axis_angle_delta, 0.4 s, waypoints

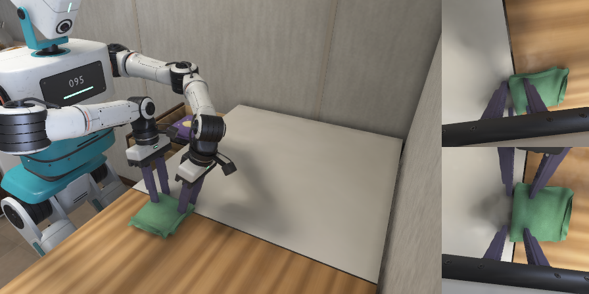R 409 -3 816, 17 -6 -98, -1 -100 5, 38. L 504 -3 817, -27 -5 -96, 1 -100 5, 38. Base. Camera 935 -567 1417, -43 75 -51, 87 49 -1

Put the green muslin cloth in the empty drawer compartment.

right position: -0.1 0.2 0.0; rotation: 0.69 -0.71 0.14 0.3; gripper: 3.3
left position: 0.0 0.1 -0.1; rotation: 0.97 -0.22 0.05 0.1; gripper: 3.3
base: 0.0 0.0 0.0
